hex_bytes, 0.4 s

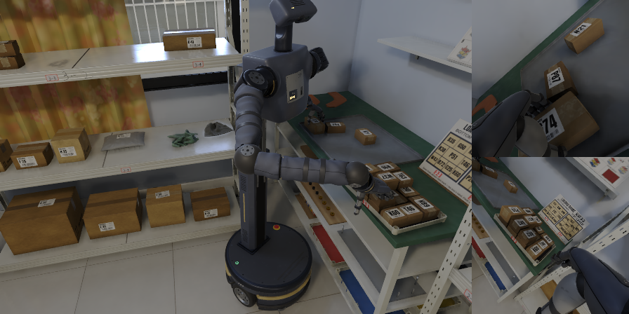R 419 694 815, 11 99 8, 82 -14 55, 96, tips 15 -12 123, 21 106 124, 4 106 125, -13 107 122, -28 104 102. L 482 884 1848, 0 100 0, -98 0 -21, 68, tips 16 -5 124, 21 -88 125, 4 -88 125, -13 -88 122, -28 -86 109. Base. Camera 940, -2 52 85, 100 4 0

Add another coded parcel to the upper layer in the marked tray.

8008008008008008000008008008008008008008008008008008008008008008007FD7FA75E8008008007208008008008008008008008008008008008008098067FF800800800
